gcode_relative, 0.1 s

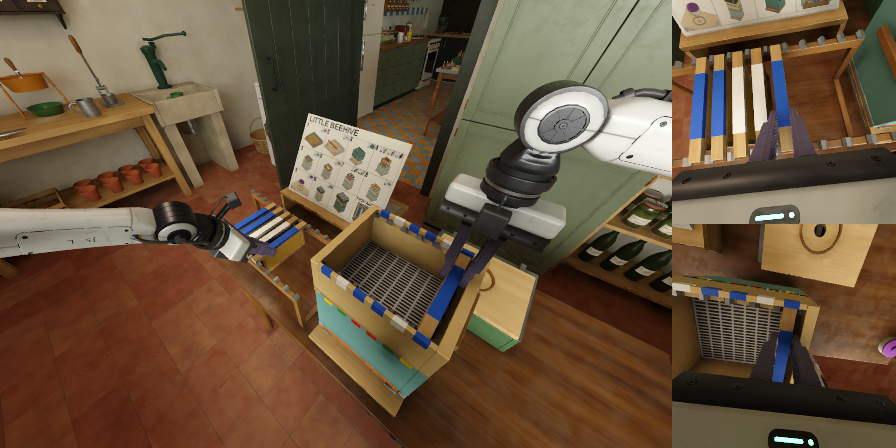R 377 -212 310, -7 6 -100, -64 -77 0, 23. L 552 189 165, 44 -37 -82, -64 -77 0, 19. Base. Camera 152 0 649, 72 0 -69, 0 -100 0

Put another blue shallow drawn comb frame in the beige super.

T1 G91 G1 X0.0 Y0.1 Z4.9 A0.0 B0.0 C0.0 S34.0
T2 G91 G1 X0.0 Y0.0 Z3.9 A0.0 B0.0 C0.0 S0.0
